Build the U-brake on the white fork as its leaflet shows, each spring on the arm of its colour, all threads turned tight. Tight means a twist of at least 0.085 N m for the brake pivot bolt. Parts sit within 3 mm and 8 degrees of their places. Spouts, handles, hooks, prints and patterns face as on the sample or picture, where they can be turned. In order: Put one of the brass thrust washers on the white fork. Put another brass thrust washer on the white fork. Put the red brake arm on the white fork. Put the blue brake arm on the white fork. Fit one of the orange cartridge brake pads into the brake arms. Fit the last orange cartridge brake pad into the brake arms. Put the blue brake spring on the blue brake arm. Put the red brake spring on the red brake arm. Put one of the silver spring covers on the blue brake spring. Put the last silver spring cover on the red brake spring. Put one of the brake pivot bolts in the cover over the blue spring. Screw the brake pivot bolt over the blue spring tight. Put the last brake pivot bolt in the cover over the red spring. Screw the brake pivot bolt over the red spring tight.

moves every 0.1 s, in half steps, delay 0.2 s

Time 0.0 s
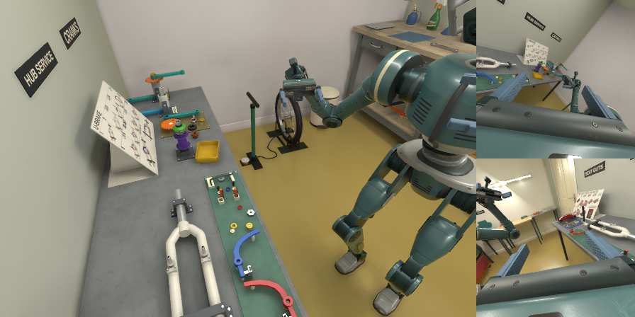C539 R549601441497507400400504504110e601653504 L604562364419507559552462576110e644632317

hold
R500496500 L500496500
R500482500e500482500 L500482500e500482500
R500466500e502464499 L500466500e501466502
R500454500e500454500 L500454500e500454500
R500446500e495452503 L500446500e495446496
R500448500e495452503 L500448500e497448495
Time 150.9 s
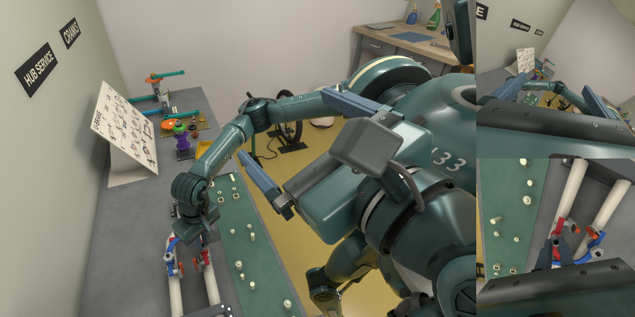C539 R469652343500600500453500412015e507591408 L512540313457507590582462542110e524610252

hold
hold
R501500502502512499500
R501500502500554500500
R501500502500596500500
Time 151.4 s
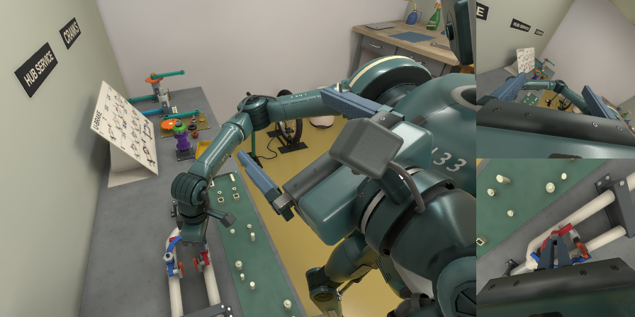C539 R469652343499600500491500400009e507590408 L512540313457507590582462542110e524610252

R501500502500618500500e506520498
R501500502500622500500
R501500502498622501500
R501500502498622501500
R501500502498622501500
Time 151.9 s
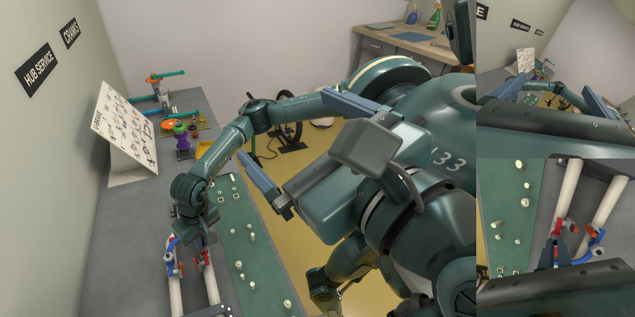C539 R469652343500600500416500445009e508594407 L512540313457507590582462542110e524610252

R501500502498622501500
R501500502498622501500
R501500502498622501500
R501500502500622500500
R501500502500622500500
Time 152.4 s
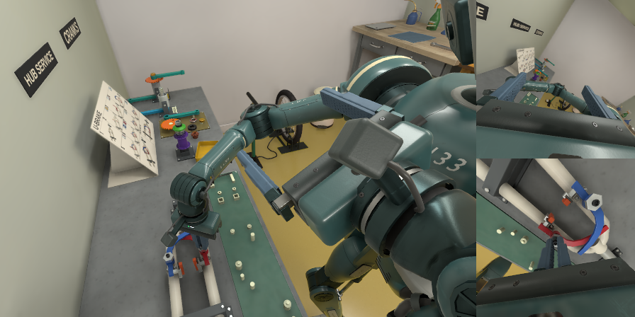C539 R469652343500600500414500551009e510598407 L512540313457507590582462542110e524610252

R501500502500620500500
R501500502500622500500
R501500502500622500500e509526492
R501500502500622500500
R501500502501620502500
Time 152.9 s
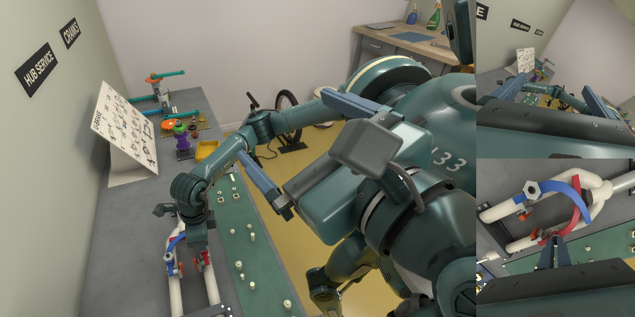C539 R469652343500600500508500600009e511603405 L512540313457507590582462542110e524610252

R501500502499620503500
R501500502499622503500
R501500502500622500500
R501500502500622500500
R501500502498610501500
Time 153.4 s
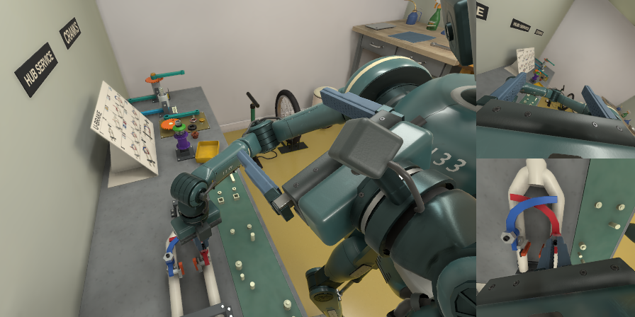C539 R469652343500600500593500538009e514609403 L512540313457507590582462542110e524610252

R501500502498568501500
R501500502500524500500
hold
hold
R501500502500500500510
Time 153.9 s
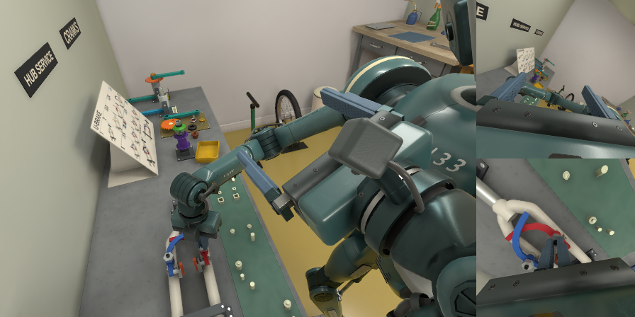C539 R469652343500600500597500475009e515612401 L512540313457507590582462542110e524610252

R501500502500498500507
hold
R500500500
R500500500500490500500
R500500500502446499500
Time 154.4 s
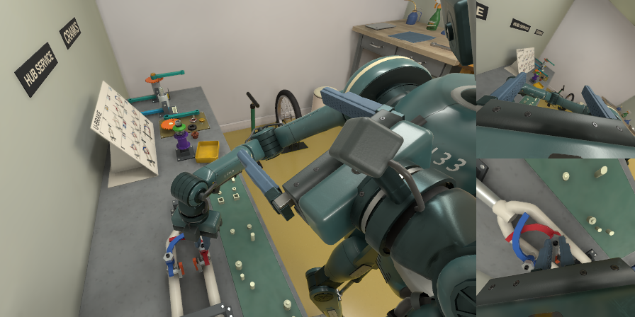C539 R469652343500600500597500476016e515612401 L512540313457507590582462542110e524610252

R500498500502402499500e493484507
R500500500502382499500
R500500500500380500500
R500500500499380498500
R500500500501378497500
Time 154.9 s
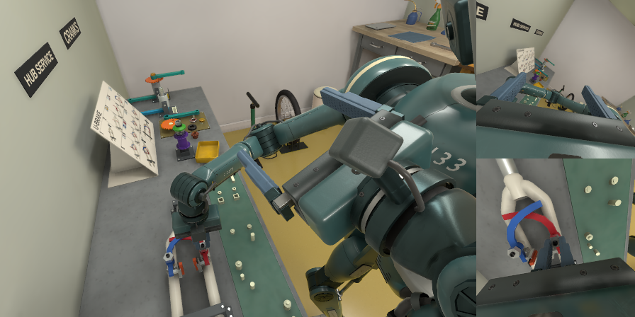C539 R469652343500600500590500544016e513607404 L512540313457507590582462542110e524610252

R500500500502378499500
R499498498500380500500
R500498500500378500500
R500500500500378500500
R500500500502380499500
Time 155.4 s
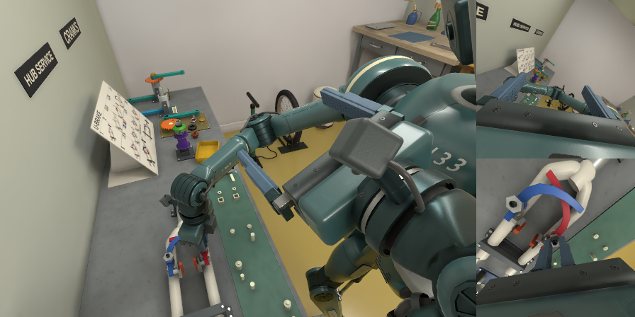C539 R469652343500600500501500600016e511601406 L512540313457507590582462542110e524610252

R500500500501380497500
R498500501499378498500
R500500500500378500500
R500500500500380500500
R500500500502380499500e497492499
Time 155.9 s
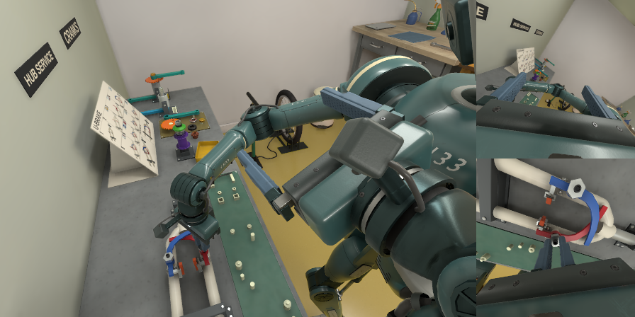C539 R469652343500600500411500545016e509596408 L512540313457507590582462542110e524610252

R498500501502378499500
R500500500500378500500
R500500500500378500500
R500500500502378499500
R499500498502380499500
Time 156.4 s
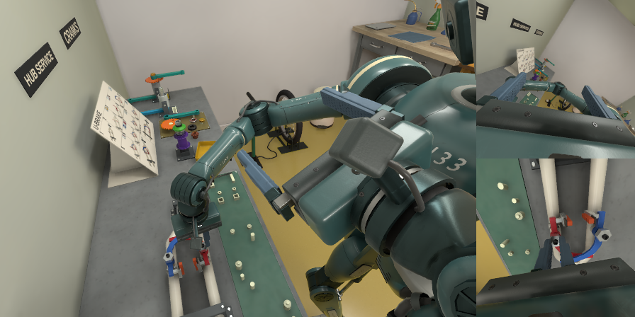C539 R469652343500600500420499440016e508593408 L512540313457507590582462542110e524610252

R500500500502390499485
R500500500500432500500
R500500500500476500500
hold
R501500502500512500500
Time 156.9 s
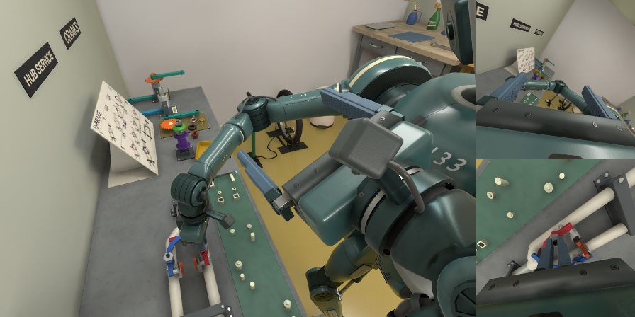C539 R469652343500600500492500400009e507590408 L512540313457507590582462542110e524610252

R501500502500554500500
R501500502500596500500
R501500502500618500500
R501500502498622501500
R501500502498622501500
